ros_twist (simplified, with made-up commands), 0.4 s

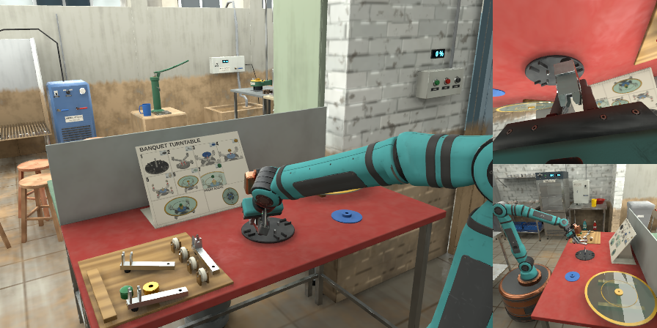R 594 182 96, 67 -6 -74, 9 100 0, 22. Camera -443 540 626, 91 -29 -30, -31 -95 -3

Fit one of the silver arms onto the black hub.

twist: {linear: {x: -0.029, y: -0.137, z: -0.040}, angular: {x: -0.02, y: -0.02, z: 0.44}}
gripper: {position: 0.009}
